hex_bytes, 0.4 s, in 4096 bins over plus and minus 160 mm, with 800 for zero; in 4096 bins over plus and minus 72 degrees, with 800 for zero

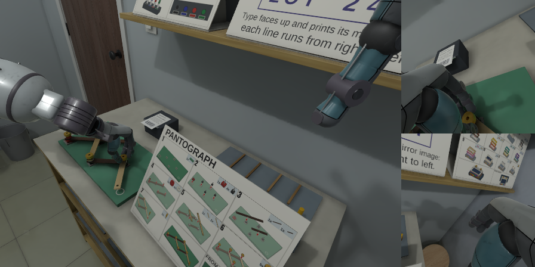R 192 87 173, 0 100 -1, 100 0 7, 119, tips 21 -14 152, 30 130 154, 6 130 155. L -255 542 599, -1 100 0, -39 0 -92, 17, tips 22 -40 152, 33 -76 154, 9 -77 154. Base. Camera 609, 3 58 81, 100 -6 0

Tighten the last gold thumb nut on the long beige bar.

8008008008008008000008008008008008008008008008007EA8028087F57FAB60FC0800800800800800800800800800800800800
